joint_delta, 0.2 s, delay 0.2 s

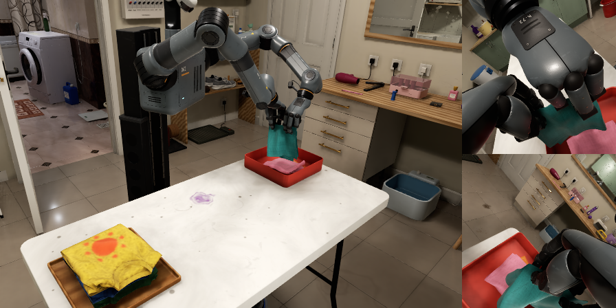R joints 123 37 -130 111 2 2 109, 455 113 214, 9 0 -100, 22 98 2, 0, tips 17 41 122, 24 57 124, 6 57 124, -14 43 56. L joints 97 61 -115 86 -26 56 89, 531 96 217, -3 3 -100, 22 98 2, 0, tips 18 -43 121, 25 -59 124, 6 -57 123, -14 -43 57. Torso joints 638. Base. Camera 796 -1238 735, -33 84 -43, 92 38 4

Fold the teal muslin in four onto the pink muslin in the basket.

R532394513452582435566500t502515494i499491497m500492496r500500500 L490519500455481591411501t501488495i499509497m500506497r500501501
